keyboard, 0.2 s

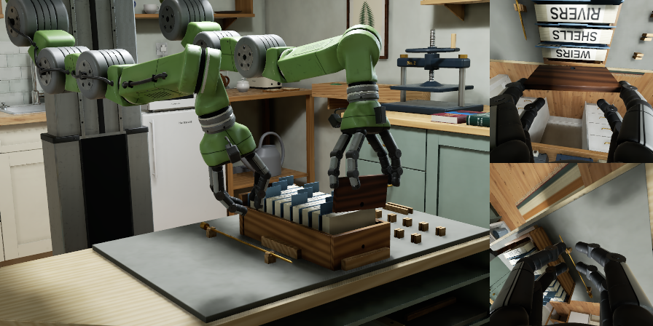R -4 284 1123, 29 94 20, -93 32 -18, 13, tips 18 -15 147, 18 14 146, -18 15 147, -18 -15 146. L 228 268 1197, 4 97 -22, 81 10 57, 126, tips 18 78 145, 18 -72 145, -18 -53 149, -18 53 149. Base. Camera 446, -1 19 98, 100 3 0

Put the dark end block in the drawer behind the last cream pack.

L> a2 f13 w1 x8 thumb 0 1 0 index 0 2 1
